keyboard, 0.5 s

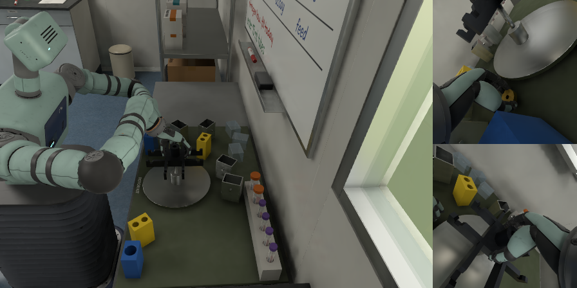R -115 643 775, 0 100 0, 100 0 8, 59, tips 13 5 105, 17 76 106, 3 77 105. L -157 770 929, 0 100 0, -90 0 44, 26, tips 13 -19 104, 18 -57 105, 4 -59 105. Base. Camera 801, 2 61 79, 100 -4 0

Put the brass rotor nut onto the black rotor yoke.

R> f38 x15 L> x16 thumb 0 1 1 middle 0 1 -1
